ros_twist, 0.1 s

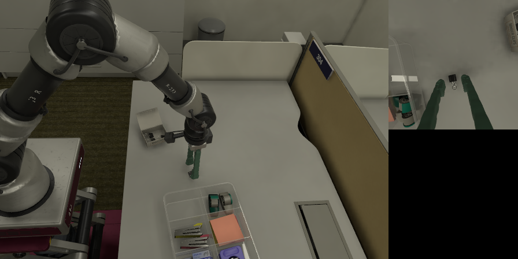R 522 70 38, 1 0 -100, -23 97 0, 38. Camera 430 -424 812, 11 64 -76, 99 -8 7

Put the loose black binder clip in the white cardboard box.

twist: {linear: {x: 0.001, y: -0.001, z: -0.026}, angular: {x: 0.00, y: 0.00, z: 0.00}}
gripper: {position: 0.038}
